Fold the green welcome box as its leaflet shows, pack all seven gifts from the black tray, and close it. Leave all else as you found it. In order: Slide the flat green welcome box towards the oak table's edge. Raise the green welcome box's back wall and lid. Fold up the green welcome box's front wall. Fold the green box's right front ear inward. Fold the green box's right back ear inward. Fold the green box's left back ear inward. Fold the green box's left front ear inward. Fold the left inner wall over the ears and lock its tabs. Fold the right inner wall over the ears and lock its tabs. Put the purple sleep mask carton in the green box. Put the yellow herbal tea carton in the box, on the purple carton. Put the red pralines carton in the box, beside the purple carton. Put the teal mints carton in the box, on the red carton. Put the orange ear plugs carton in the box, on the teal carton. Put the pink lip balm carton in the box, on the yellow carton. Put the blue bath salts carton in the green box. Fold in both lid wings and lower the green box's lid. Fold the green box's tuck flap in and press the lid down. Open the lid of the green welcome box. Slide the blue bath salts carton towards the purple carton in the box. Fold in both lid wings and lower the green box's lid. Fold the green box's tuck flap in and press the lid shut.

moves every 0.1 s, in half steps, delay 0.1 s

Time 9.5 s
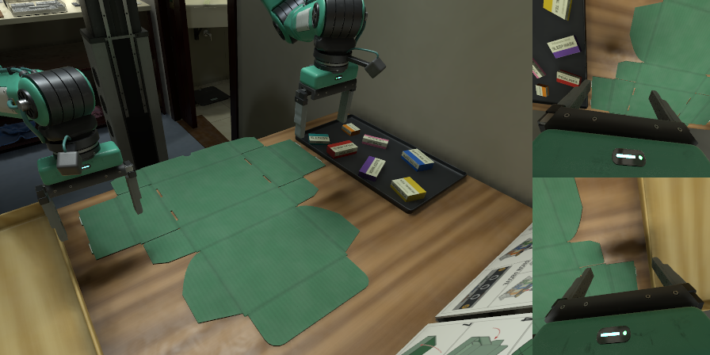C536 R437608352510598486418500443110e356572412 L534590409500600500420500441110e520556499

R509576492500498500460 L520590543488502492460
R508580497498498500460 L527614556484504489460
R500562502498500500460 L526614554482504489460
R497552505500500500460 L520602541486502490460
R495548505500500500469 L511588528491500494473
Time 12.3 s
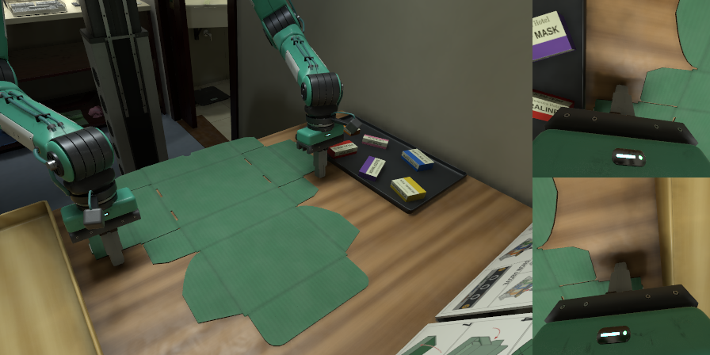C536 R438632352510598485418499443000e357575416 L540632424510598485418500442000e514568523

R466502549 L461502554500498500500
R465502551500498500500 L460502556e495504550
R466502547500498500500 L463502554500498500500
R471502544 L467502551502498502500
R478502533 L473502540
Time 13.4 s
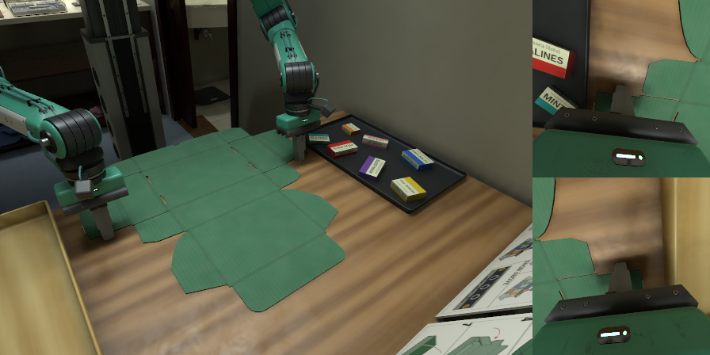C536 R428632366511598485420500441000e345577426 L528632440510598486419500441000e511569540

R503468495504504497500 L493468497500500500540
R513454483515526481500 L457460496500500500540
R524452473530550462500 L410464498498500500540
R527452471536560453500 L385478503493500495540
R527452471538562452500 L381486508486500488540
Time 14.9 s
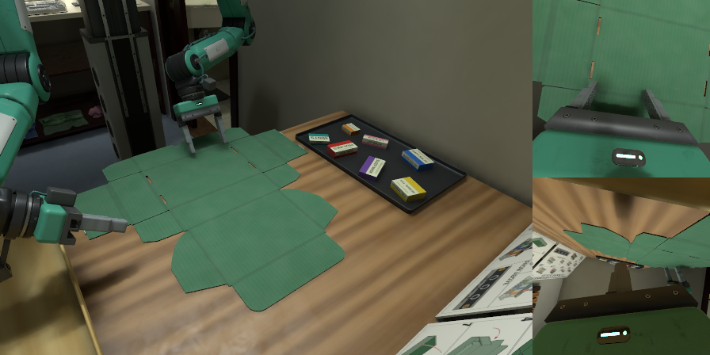C536 R448610352575546548437525574000e380570412 L467630446530586459419500441086e479579556

R530520519554500504500 L500516502
R524516520
R515512517
R506504509498500502500
R499500504
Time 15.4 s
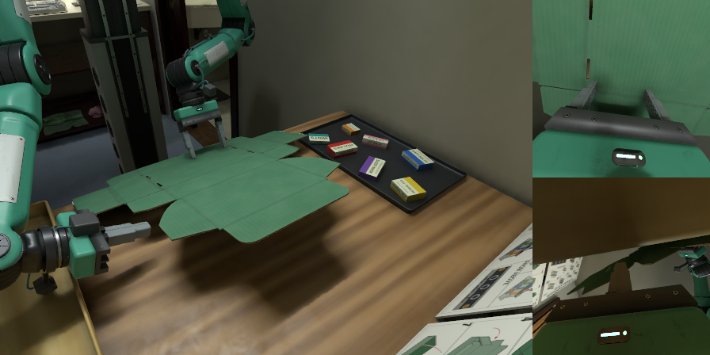C536 R455614356574530560437500578000e385565405 L467632446530586460419500441086e478579556

hold
hold
hold
R505502505 L500508502
R527516524
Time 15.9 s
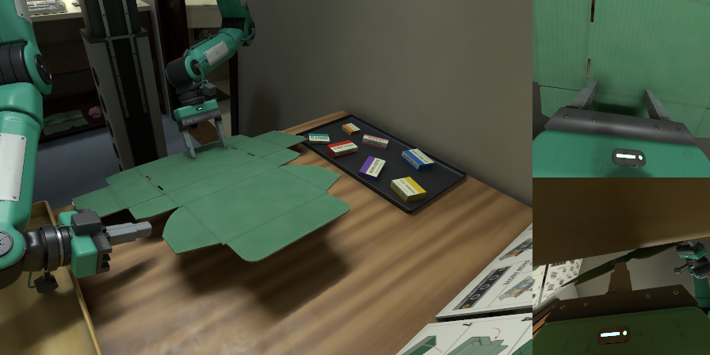C536 R455615356574531560437500578000e385565406 L467632446530586459419501441086e478579556

R548532542
R553534547
R546526540 L500500502
R524512522 L502482502
R508504511 L507462493498500500500
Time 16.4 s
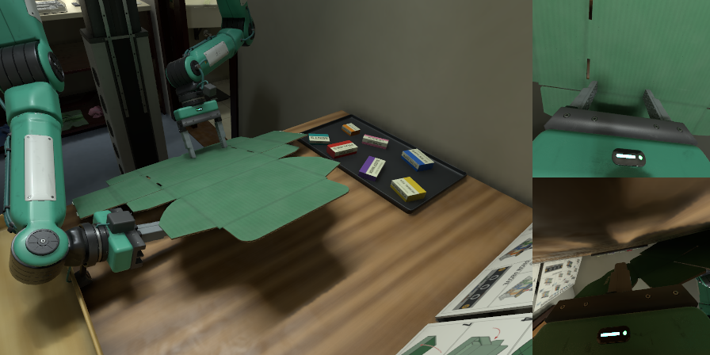C536 R466622365574531560437500577000e390565409 L467632446530586460419501441086e478579556

L526456467491500494500
L546462439481500487500
L556478427479500486500e523502459
L552494431481500487500e523502459
L531512458488500492500e511502474
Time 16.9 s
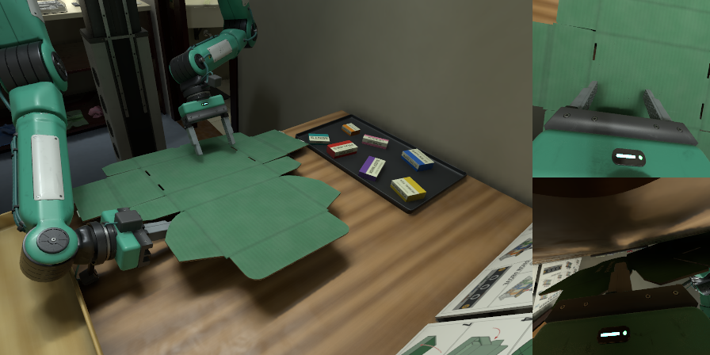C536 R466622366574531560437500578000e390565409 L476624433537578450419500441086e482580548

L510528486e500502490
R498496502 L498534502498500498500e496502499
L497534505
L497526505
hold
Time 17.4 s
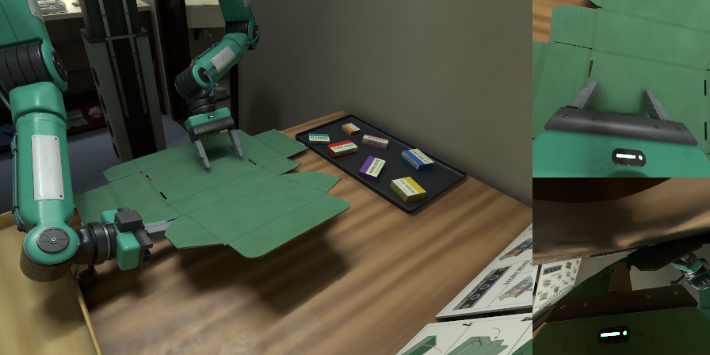C536 R466622366574531560437500577000e390566410 L479629429540574446420500441086e482580547

hold
L495514507
R498492502
R496476513502498498500
R493460530502494498500
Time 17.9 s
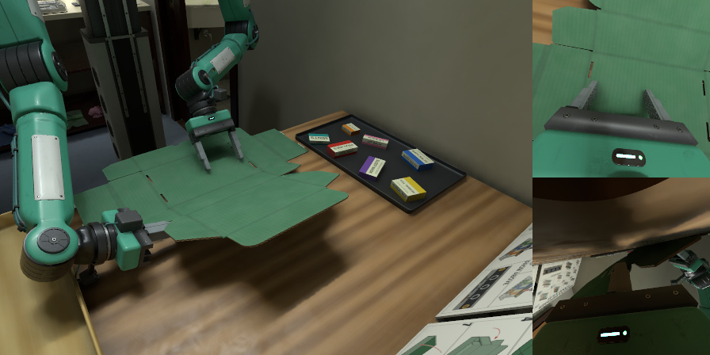C536 R466622366574532560437500577000e390567411 L480630429540574446420499440086e482580548

R490454545502494498500
R487456559504494497500
R482466568506494497500e481532564
R479474573505494495500e464532557
R475486574505494495500e447532553
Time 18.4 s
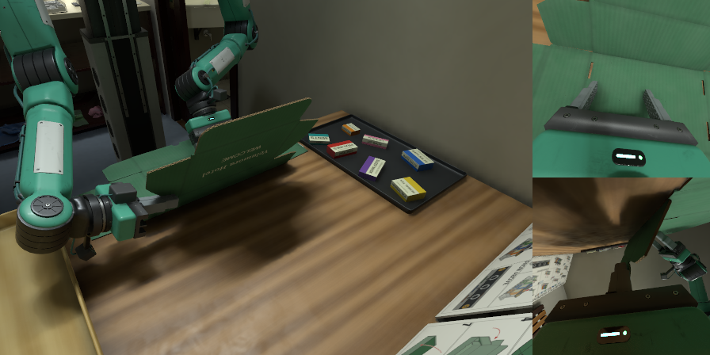C536 R461612377571529564433500575000e385575427 L480630429540574447420500440085e481580547

R470496571e437530546
R471504564504500497500e437524542
R472508560504500497500e440518539
R476516557504500497500e447514534
R481518550e461512534
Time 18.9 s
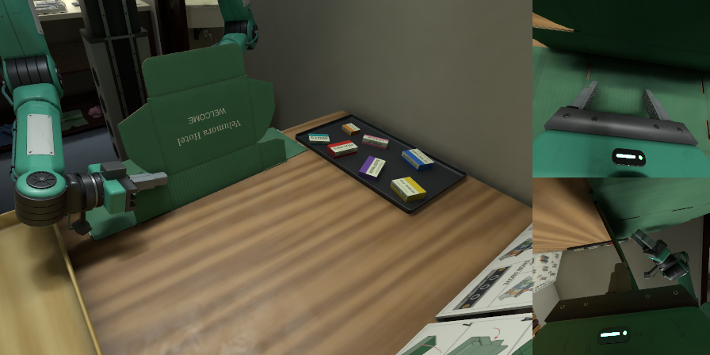C536 R452611391572526565433501574000e369581437 L480630429540574446420500440085e482580548

R485514531e480506522
R497506517502500500500e494502509
Re501500504
hold
hold
